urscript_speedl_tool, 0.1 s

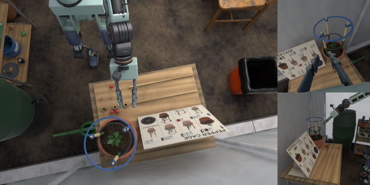R -46 729 84, 4 70 -72, -100 0 -5, 38. Base. Camera 1097, 0 99 17, 100 0 0

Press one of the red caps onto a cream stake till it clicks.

speedl(in_tool([-0.198, 0.081, 0.094, 0.14, -0.04, -0.18]), a=5)
rq_move(179)
set_base([0.000, 0.000, 0.00])
